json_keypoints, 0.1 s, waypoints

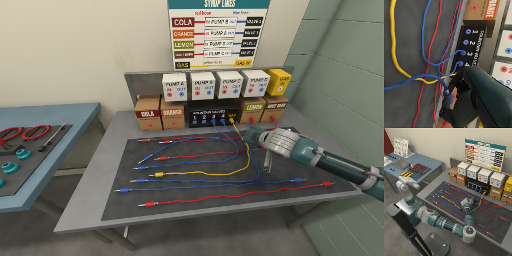R 541 -349 98, 44 -61 -66, 70 69 -17, 5, tips 19 32 107, 19 60 109, 6 45 62, -10 42 56, -22 41 51. Base. Head -6 41. Camera 135 -12 565, 75 -8 -66, -10 -99 0
{"arm": {"points": [488.7, -276.5, 177.6, 532.3, -357.9, 100.0, 550.1, -340.5, 95.8], "thumb": [18.6, 32.0, 107.1], "index": [18.6, 59.6, 108.5], "middle": [6.4, 44.9, 62.3], "ring": [-10.3, 42.2, 56.0], "little": [-21.9, 41.5, 50.9]}, "base": [0.0, 0.0, 0.000], "head": [-0.104, 0.716]}

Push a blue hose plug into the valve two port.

{"arm": {"points": [504.4, -239.8, 177.9, 561.3, -311.8, 99.9, 572.9, -295.9, 96.2], "thumb": [20.6, 55.1, 92.2], "index": [23.1, 37.4, 91.5], "middle": [6.4, 44.9, 62.2], "ring": [-9.6, 41.7, 56.4], "little": [-21.6, 41.4, 50.8]}, "base": [0.0, 0.1, 0.000], "head": [-0.103, 0.729]}
